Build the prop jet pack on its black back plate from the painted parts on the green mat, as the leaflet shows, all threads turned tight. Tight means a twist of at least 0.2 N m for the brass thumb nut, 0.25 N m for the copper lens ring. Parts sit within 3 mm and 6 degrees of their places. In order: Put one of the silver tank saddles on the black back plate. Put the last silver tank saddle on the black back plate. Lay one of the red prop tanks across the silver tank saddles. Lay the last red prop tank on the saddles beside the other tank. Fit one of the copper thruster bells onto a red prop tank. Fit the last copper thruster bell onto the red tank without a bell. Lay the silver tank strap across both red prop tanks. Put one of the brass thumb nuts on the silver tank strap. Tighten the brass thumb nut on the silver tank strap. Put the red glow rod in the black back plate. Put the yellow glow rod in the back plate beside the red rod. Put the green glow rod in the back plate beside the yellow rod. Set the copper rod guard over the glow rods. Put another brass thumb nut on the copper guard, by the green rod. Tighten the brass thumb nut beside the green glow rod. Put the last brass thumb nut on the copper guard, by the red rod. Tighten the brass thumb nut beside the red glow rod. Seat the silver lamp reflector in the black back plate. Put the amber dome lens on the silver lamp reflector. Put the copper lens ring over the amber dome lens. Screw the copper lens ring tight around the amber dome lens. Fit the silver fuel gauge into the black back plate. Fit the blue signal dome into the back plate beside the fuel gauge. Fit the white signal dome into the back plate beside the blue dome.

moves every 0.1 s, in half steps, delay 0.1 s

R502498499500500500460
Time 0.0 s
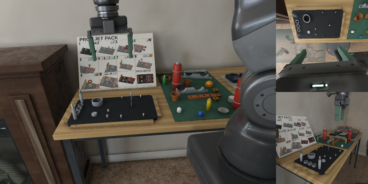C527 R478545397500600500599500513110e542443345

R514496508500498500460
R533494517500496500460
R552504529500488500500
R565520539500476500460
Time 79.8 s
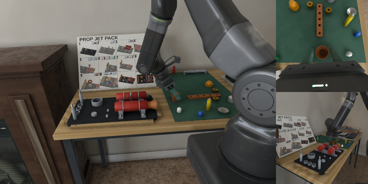C527 R542603433553585506512499401055e523471393

R502498499502500499460
R502498499502500499490
R501496497500500500490
R501482497498500507490
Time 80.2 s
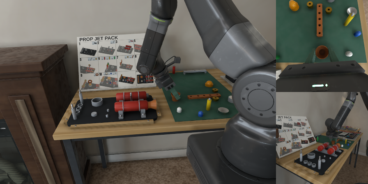C527 R542603433553585507512500401042e523471393

R499468498499500513500
R499470496499500524500
R497478497498502533500
R495482498497502537500
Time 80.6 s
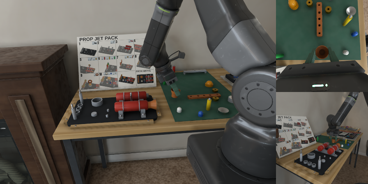C527 R542598433544590506512500401042e528465389

R497484497497500537500
R494488496497500537500
R489494494497502537500
R483500494497502537500
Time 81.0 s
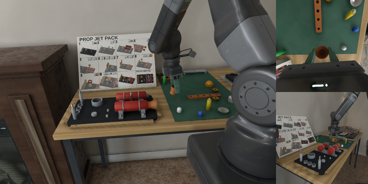C527 R540595432513599503511502401042e539458385

R479506495497502537500
R475508497497502537500
R475506497497502537500
R474506495496500540500
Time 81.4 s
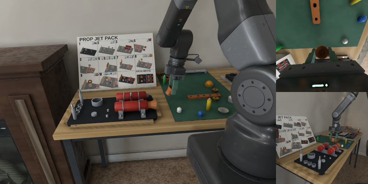C527 R535597432485599501509502400042e545457386

R474506495496500540500
R475504497497500537500
R475504497496500538500
R475504497496502540500
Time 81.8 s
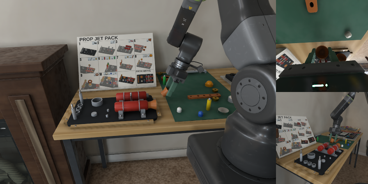C527 R530598431458591499508502400042e552459392

R475502497496502540500
R477502496496500538500
R477502496497500537500
R477500496498500539500
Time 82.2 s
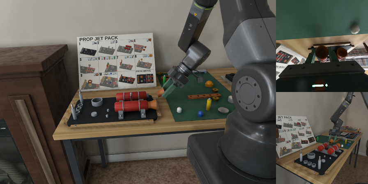C527 R524599431434575497506501400042e559465401

R477500496497500537500
R473506498496500529500
R471510496498500522500
R481508497
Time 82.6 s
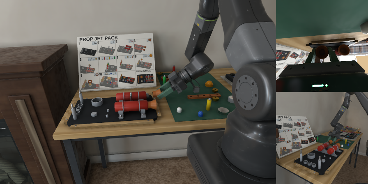C527 R518600430417556495506500400042e564474411

R495502498
R499498498500500500500
hold
hold
R497500497
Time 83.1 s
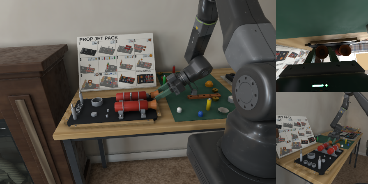C527 R517601430415553495506500400042e563477414

R492500497500498500500
R488498496
R488498496
R488498496
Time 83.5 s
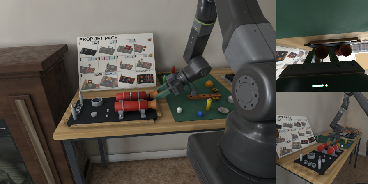C527 R515601430416553495507500400042e562477414

R489500498
R490500497
R490498497
R491498499
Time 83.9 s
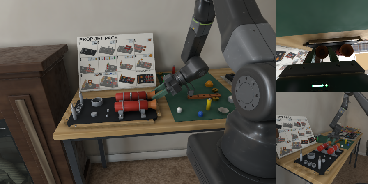C527 R513601430416553494507500400042e560477414

hold
R499498498
hold
hold
R490502497
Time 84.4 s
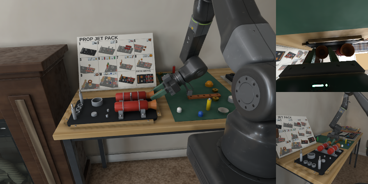C527 R512601430416553495507500400042e559477413

R480504497
R473504498
R469506497
R471506496
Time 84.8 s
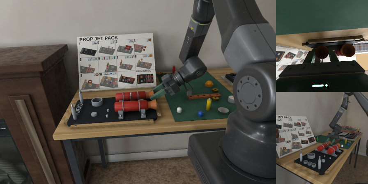C527 R511601430416554495506500400042e559477413

hold
hold
R477504496
R481502497
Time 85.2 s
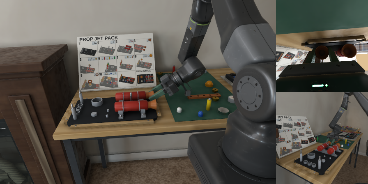C527 R509602430416554495506501400041e558477413

R492498497
R503494497
R504496499
hold
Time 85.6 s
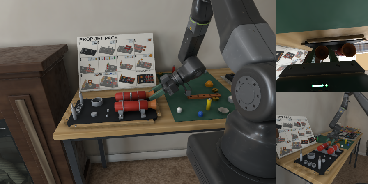C527 R510601429416554495507500400040e558477413

R501498497
hold
hold
hold
hold
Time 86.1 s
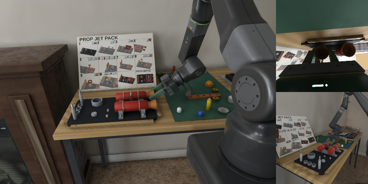C527 R510601429416553494507500400040e558477413

R502498499
hold
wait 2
R500498500500500500514
hold
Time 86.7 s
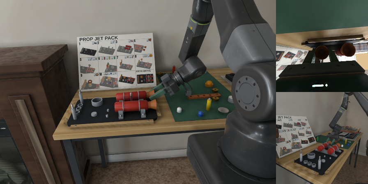C527 R510601430416553495507500400040e559477413

hold
hold
hold
hold
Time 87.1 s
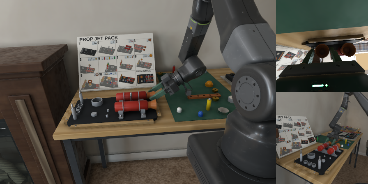C527 R510601430416553494507500400054e559477413

R504500499
R510498498
R514498499501500491500
R516500498502500478500
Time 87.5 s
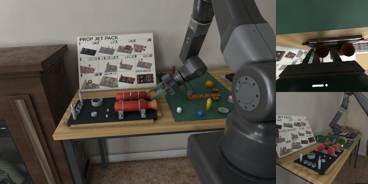C527 R511601430416553494507500400054e559477413

R519502499502500467500
R519504499501500463500
R519506499503500463500
R519504499502500461500
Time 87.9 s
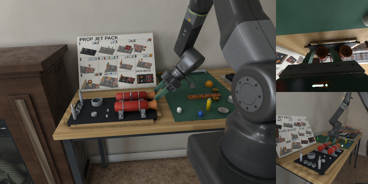C527 R515601430429570495507500400054e555469406

R519502499502500461500
R519502499502500461500
R514506499502500461500
R508508499503500463500
